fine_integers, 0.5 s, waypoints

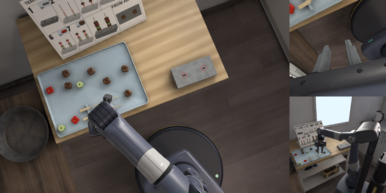R 441 86 969, -9 21 -97, -46 -88 -15, 33. Base. Camera 360 -41 1869, 10 -7 -99, -66 -75 -1
44067,8616,96948,-28668,6862,2024,3275,0,0,0

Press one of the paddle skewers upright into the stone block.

48393,7916,94638,-23911,13082,3848,2425,1,10,-1
